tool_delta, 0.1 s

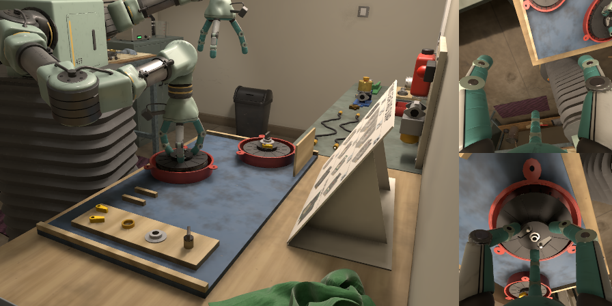R -113 388 973, 1 100 0, -3 0 100, 53, tips 0 -36 146, 31 15 146, -29 15 145. L -26 162 1258, 0 100 0, -20 0 -98, 142, tips 0 82 147, 71 -41 147, -71 -41 147. Base. Camera 452, 1 37 93, 100 -3 0

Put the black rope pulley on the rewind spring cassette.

R500500510500501500486t500505499i495497499m505495499 L501500501500500500500 B500500500
